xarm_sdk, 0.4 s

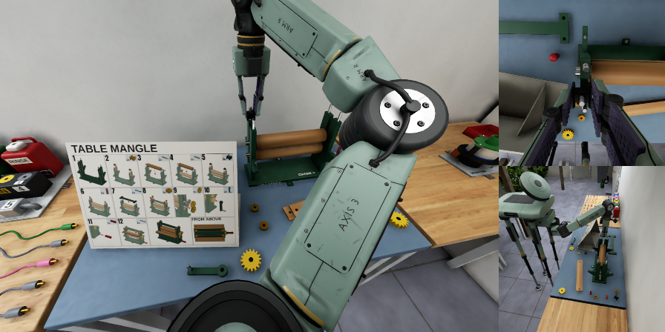R 719 -106 292, 0 1 -100, 2 -100 -1, 24. Base. Camera 238 -15 515, 72 -13 -68, -18 -98 0
arm.set_servo_cartesian([719.3, -106.3, 292.0, -179.7, -0.3, 0.9])
arm.set_gripper_position(172)
base.move(0.0, 0.0, 0.0)

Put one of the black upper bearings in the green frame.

arm.set_servo_cartesian([720.3, -111.6, 283.0, -180.0, -0.1, 0.5])
arm.set_gripper_position(2)
base.move(0.0, -0.2, 0.0)
